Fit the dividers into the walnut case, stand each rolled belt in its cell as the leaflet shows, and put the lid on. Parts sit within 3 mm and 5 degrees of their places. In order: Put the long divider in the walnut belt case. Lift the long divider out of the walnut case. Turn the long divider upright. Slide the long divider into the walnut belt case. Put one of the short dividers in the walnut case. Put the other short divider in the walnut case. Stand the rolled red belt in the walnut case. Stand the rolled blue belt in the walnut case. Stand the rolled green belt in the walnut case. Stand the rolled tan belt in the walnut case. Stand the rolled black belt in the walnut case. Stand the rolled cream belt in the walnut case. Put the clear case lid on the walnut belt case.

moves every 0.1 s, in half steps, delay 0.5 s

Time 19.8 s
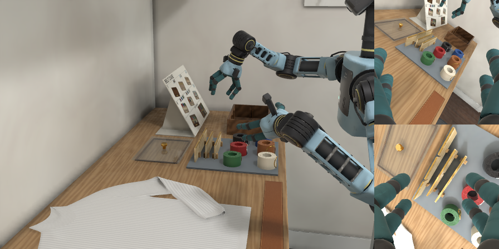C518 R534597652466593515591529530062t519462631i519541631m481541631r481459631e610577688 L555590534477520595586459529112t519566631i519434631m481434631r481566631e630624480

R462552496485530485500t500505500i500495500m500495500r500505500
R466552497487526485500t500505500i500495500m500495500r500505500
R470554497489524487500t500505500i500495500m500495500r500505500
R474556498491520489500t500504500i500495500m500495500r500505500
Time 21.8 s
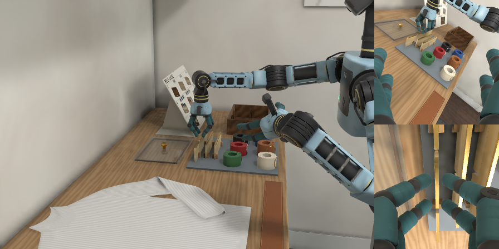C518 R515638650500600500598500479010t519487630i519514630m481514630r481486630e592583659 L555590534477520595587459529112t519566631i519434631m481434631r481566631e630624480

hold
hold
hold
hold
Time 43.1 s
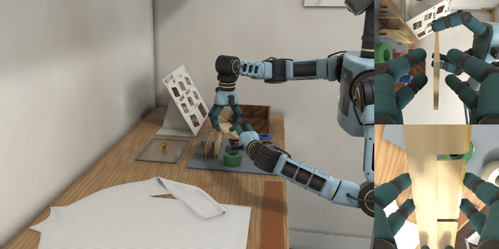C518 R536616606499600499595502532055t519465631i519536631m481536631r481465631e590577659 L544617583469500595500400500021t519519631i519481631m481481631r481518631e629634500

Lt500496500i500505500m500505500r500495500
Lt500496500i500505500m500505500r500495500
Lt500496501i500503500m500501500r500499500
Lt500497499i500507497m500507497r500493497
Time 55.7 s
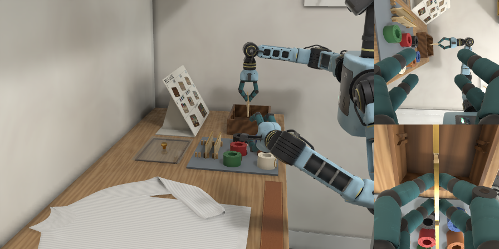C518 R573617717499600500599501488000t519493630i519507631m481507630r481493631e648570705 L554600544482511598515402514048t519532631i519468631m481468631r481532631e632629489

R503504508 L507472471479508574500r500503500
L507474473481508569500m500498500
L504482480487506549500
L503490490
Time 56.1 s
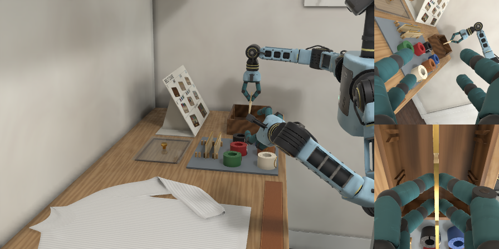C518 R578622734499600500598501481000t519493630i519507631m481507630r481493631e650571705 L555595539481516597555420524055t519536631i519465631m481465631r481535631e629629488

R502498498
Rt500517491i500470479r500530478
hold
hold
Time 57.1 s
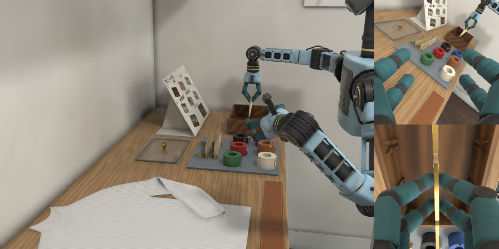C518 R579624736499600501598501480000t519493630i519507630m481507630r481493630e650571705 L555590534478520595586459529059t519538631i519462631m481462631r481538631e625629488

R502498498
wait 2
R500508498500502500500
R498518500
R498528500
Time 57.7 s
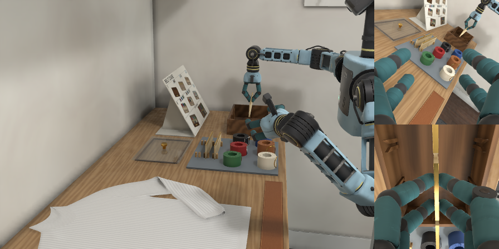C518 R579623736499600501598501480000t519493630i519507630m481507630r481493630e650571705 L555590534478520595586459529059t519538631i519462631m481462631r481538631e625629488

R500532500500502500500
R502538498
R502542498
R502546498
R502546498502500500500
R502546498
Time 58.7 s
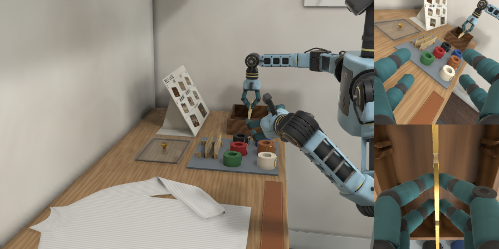C518 R578633736500600501598501479000t519492630i519507630m481507630r481493630e649573705 L556590534478520595586459529059t519538631i519462631m481462631r481538631e625629488

Rt500499500i500501500m500501500r500499500
Rt500497500i500503500m500503500r500497500
Rt500495500i500505500m500505500r500495500
R502502498t500494500i500507500m500506500r500494500
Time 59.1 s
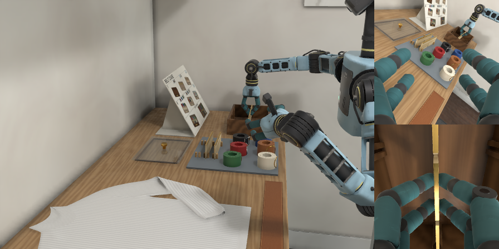C518 R578641736500600502598501479000t519492630i519507630m481507630r481493630e648575705 L555590534478520595586459529059t519538631i519462631m481462631r481538631e625629488

Rt500495500r500494500
Ri500503500r500497500
hold
hold
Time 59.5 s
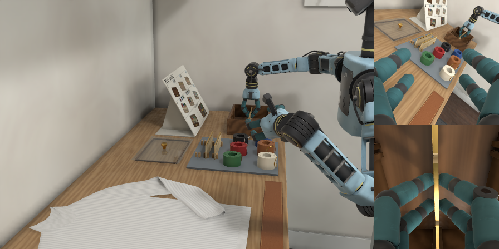C518 R578643736499600502598501479003t519490630i519509631m481509631r481490631e648575704 L556590534478520595586459529059t519538631i519462631m481462631r481538631e625629488

R500470498
R499440494
R488412477
R472404451
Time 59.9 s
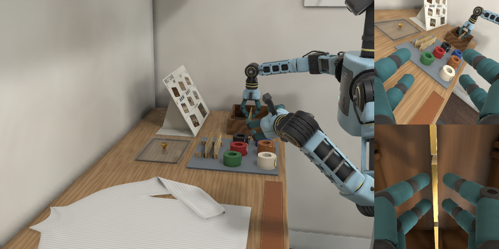C518 R578644736500600502598501479015t519484630i519515631m481515631r481485631e648575704 L555590534478520595586459529059t519538631i519462631m481462631r481538631e625629488

R453416421e478484500
R437436398e462490496
R427456381498500500500e448498493
R420472372e435500490
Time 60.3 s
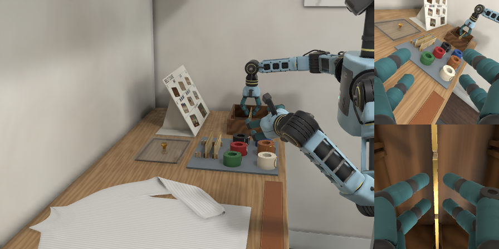C518 R578638736499600502598501479015t519484630i519515631m481515631r481485631e648575705 L555590534478520595586459529059t519538631i519462631m481462631r481538631e625629488

R418482366
R417490364498500500500
R417494362
R417498362498498500500
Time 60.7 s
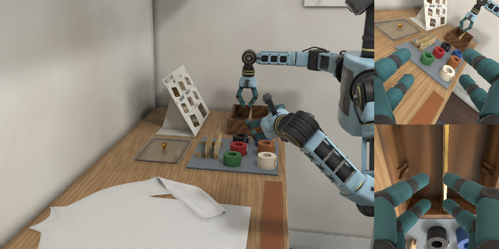C518 R570626723499600502598501479015t519484630i519515631m481515631r481485631e646572704 L556590534478520595586459529059t519538631i519462631m481462631r481538631e625629488

R417500362
R417500364
R420504368498500500500 L502500498
R424508374
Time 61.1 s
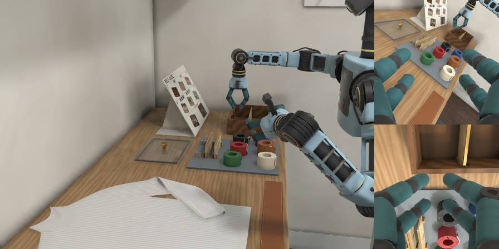C518 R557623702500600502598501479015t519484630i519515631m481515631r481485631e635572702 L555590534478520595586459529059t519538631i519462631m481462631r481538631e625629488

R427516381
R432522387
R439534398
R448546413
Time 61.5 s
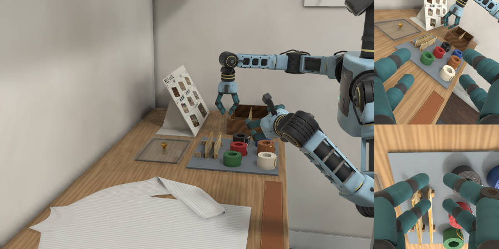C518 R543623679500600501598500479015t519484630i519515631m481515631r481485631e620574695 L555590534477520595586459529059t519538631i519462631m481462631r481538631e625629488

R460558434
R474564455
R486550477
hold
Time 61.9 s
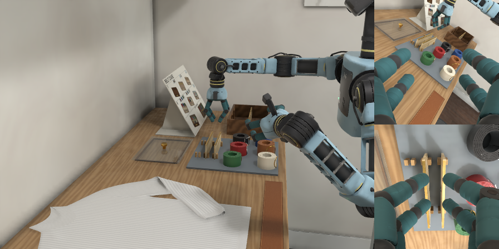C518 R531626660501600500598499479015t519484630i519515631m481515631r481485631e605575683 L555590534477520595586459529059t519538631i519462631m481462631r481538631e625629488

R500510498
hold
hold
hold
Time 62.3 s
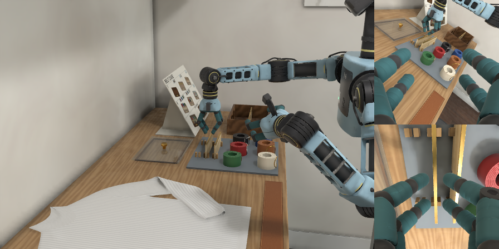C518 R524635649501600500598499479015t519484630i519515631m481515631r481485631e597578673 L555590534477520595586459529059t519538631i519462631m481462631r481538631e625629488

hold
hold
R504500504
hold
hold
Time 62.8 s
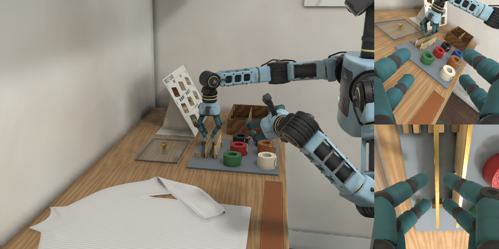C518 R523638648500600500598500479015t519484630i519515631m481515631r481485631e597580671 L555590534478520595586459529059t519538631i519462631m481462631r481538631e625629488

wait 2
R504512500
R504522498498498502500
R504530498
R502528500
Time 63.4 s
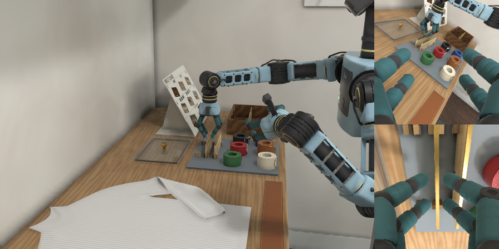C518 R524638648500600500598500479015t519484630i519515631m481515631r481485631e597580672 L555590534478520595586459529059t519538631i519462631m481462631r481538631e625629488

R504520500500500500500
hold
hold
R502500500t500503500i500496500m500496500r500505500
hold
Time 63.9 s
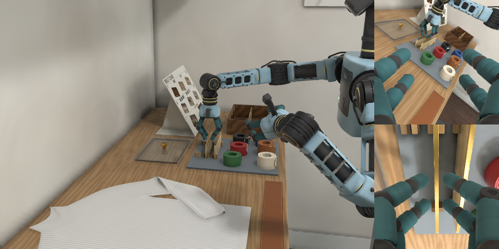C518 R524641648500600500598500480015t519484630i519515631m481515631r481485631e597581672 L555590534478520595586459529059t519538631i519462631m481462631r481538631e625629488

Ri500496500m500496500
Rt500503500i500496500m500496500r500505500
Rt500503500i500496500m500496500r500505500
Rt500503500i500496500m500496500
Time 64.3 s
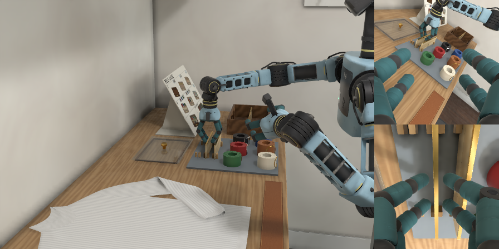C518 R524643648500600500598500480015t519484630i519515631m481515631r481485631e597582671 L555590534478520595586459529059t519538631i519462631m481462631r481538631e625629488

Rt500503501i500498500m500496500r500499500
Rt500503501i500501500m500501500r500500499
Rt500504501m500501500
Rt500506497i500488495m500488495r500514494
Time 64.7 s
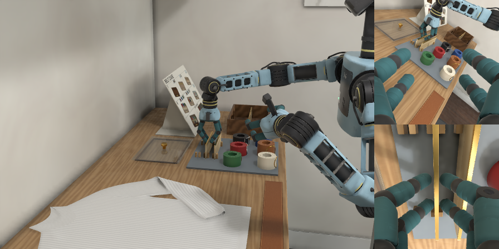C518 R524643648500600500598500480008t519487630i519511631m481511631r481490631e597582671 L555590534478520595586459529059t519538631i519462631m481462631r481538631e625629488

Rt500513492i500475486m500475486r500525487
Rt500519487i500466478m500466478r500532480
R502496500i500469480m500468479
R502486502t500518489
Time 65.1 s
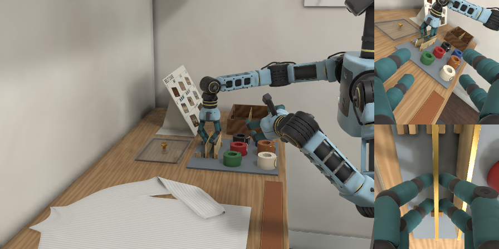C518 R524643648500600500598500480003t519490631i519509631m481509631r481490632e597582671 L555590534478520595586459529059t519538631i519462631m481462631r481538631e625629488

R502470502
R502448500t500517490
R504430500
R504424500
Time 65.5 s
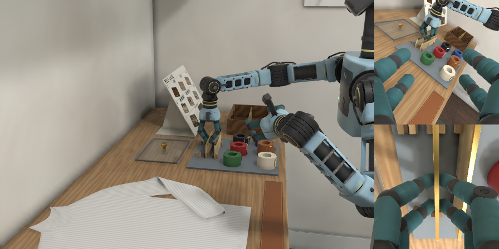C518 R524643648500600499598500480000t519492630i519508630m481508631r481493630e597582671 L555590534478520595586459529059t519538631i519462631m481462631r481538631e625629488

R504430500
R502452500
R502474500
hold
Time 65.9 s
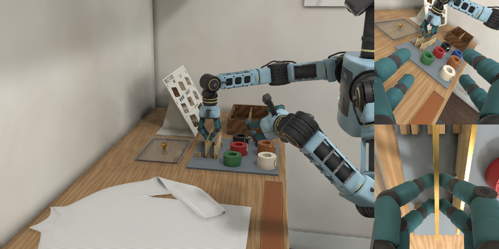C518 R524639648500600500598500480000t519493629i519507630m481507631r481493630e597581672 L555590534478520595586459529059t519538631i519462631m481462631r481538631e625629488

hold
hold
R514476521500490500500
R528454545500480500500
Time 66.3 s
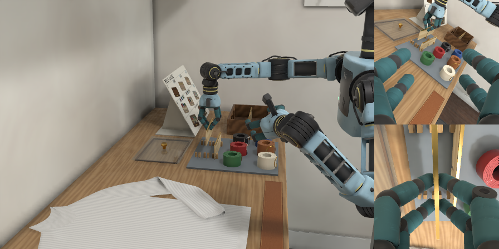C518 R524628648500600500598500480000t519492630i519507630m481508631r481493630e597576673 L555590534478520595586459529059t519538631i519462631m481462631r481538631e625629488

R549446579500466500500
R566452607498454500500
R576466626498444500500
R583478636498438498500
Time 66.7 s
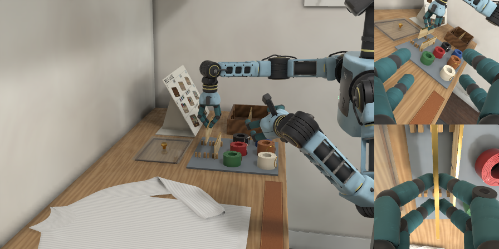C518 R524627648500600500598500480000t519492630i519507630m481508631r481493630e597576673 L555590534478520595586459529059t519538631i519462631m481462631r481538631e625629488

R587486643500434498500
R589492645500434498500
R589494645500434500500
R591496647500434500500
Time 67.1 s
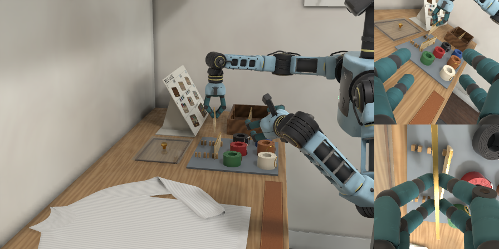C518 R531619661499600499600501499000t519492630i519507630m481508631r481493630e603573682 L555590534478520595586459529059t519538631i519462631m481462631r481538631e625629488

R591498647500434500500
R589500645500434498500
R587500641500434498500
R583500636502436500500
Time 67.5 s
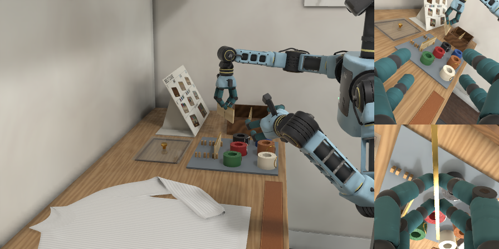C518 R544617684500600499594500535000t519492630i519507630m481508631r481493630e618572694 L555590534478520595586459529059t519538631i519462631m481462631r481538631e625629488

R580502630502438500500i500471481r500531479
R577506624502442500500
R573510617502446500500
R568516609502450500500
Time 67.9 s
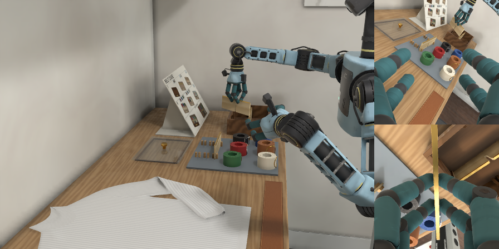C518 R558617709500600498574501567000t519492630i519507630m481508631r481493630e633571701 L556590534478520595586459529059t519538631i519462631m481462631r481538631e625629488

R560524592502456500500
R547532573502464498500
R530526545502476498500
R516514522
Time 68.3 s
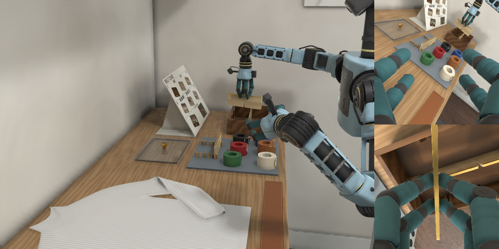C518 R571618730501600498547501588000t519492630i519507630m481508631r481493630e641571704 L556590534478520595586459529059t519538631i519462631m481462631r481538631e625629488

hold
hold
R502498498
hold
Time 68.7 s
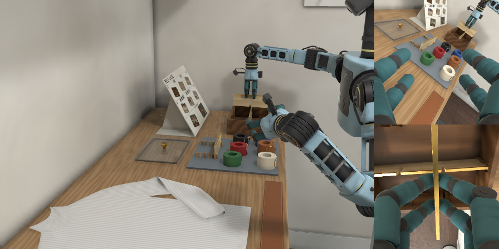C518 R580622746501600499525501597000t519492630i519507630m481508631r481493630e643571704 L556590534478520595586459529059t519538631i519462631m481462631r481538631e625629488

R500504498
R498512498500502500500
R498522498
R498530498e494498499
R500534498e498502498
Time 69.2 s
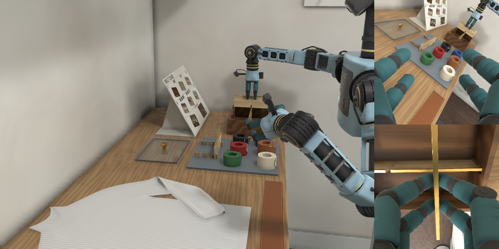C518 R581624747501600499521500598000t519492630i519507630m481508631r481493630e643572704 L555590534478520595586459529059t519538631i519462631m481462631r481538631e625629488

R502538498
R500546498
R500548498
R502546498
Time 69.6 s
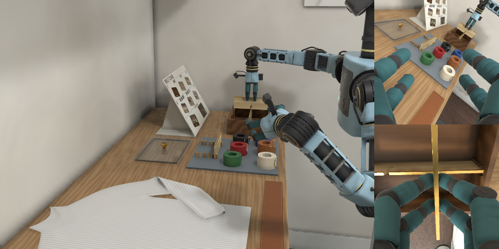C518 R581626748502600499522500598000t519492630i519507630m481508631r481493630e643572704 L555590534478520595586459529059t519538631i519462631m481462631r481538631e625629488

R502544498
R502540498
R502538498
R502528498t500509496i500485492m500483491r500517491
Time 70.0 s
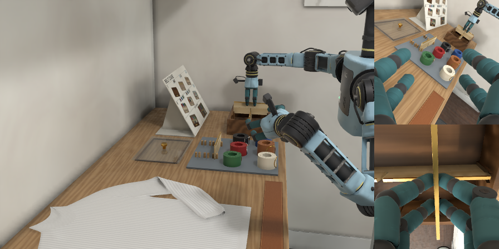C518 R580633747502600499522500598000t519492629i519507630m481508631r481493630e642573704 L555590534478520595586459529059t519538631i519462631m481462631r481538631e625629488

Rt500501500i500500499m500501500r500501500
R502506498t500498500i500502500m500502500r500498500
Rt500496500i500504500m500504500r500496500
Ri500503500m500503500
